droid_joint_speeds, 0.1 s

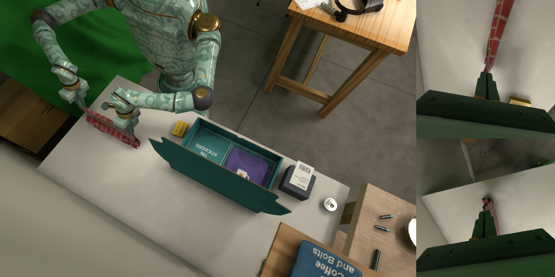R joints 95 36 -88 100 107 -103 7, 550 -158 915, 20 -1 -98, -98 1 -20, 2. L joints 95 29 -87 97 107 -104 10, 553 114 916, 21 0 -98, -98 0 -21, 2. Torso joints 267. Base. Camera 792 599 1864, -36 -17 -92, -46 89 2

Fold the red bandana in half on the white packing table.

[-0.16, 0.16, -0.05, 0.35, -0.33, 0.15, 0.18, 1.00, -0.12, 0.11, -0.08, 0.35, -0.31, 0.09, 0.24, 1.00, 0.000, 0.000, 0.000, 0.00]
